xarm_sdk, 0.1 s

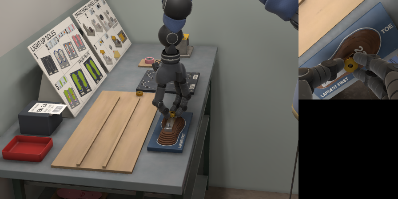R 582 -179 76, 0 0 -100, -88 -47 0, 15, tips 0 -18 176, 15 19 178, -15 20 177. Camera 870 1295 789, -13 -90 -41, -99 16 -3
arm.set_servo_cartesian([582.3, -179.0, 75.9, -179.8, 0.0, -62.2])
arm.set_gripper_position(81)
arm.move_thumb(0.0, -18.0, 176.2)
arm.move_index(15.2, 18.5, 177.5)
arm.move_middle(-15.2, 19.5, 177.2)

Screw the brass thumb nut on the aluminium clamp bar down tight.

arm.set_servo_cartesian([581.9, -179.4, 76.6, -179.9, 0.1, -86.9])
arm.set_gripper_position(2)
arm.move_thumb(0.0, -5.5, 171.3)
arm.move_index(15.2, 11.2, 175.2)
arm.move_middle(-15.2, 12.1, 175.1)
